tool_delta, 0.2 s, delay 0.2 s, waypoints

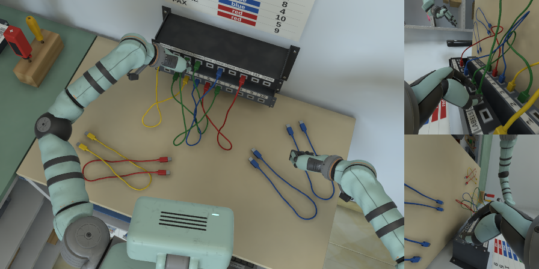R 308 1030 426, 3 71 70, -100 0 4, 14, tips 13 21 105, 13 58 106, 5 37 62. L -23 1006 704, 25 75 61, -93 1 38, 8, tips 17 -26 103, 14 -57 105, 5 -38 53. Base. Camera 1219, 3 91 42, 100 -3 0

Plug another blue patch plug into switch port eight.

R522552576461496462499t501499500i500500500m500500500 L510500471500500500504t497504501i500501500m500500504 B500499500
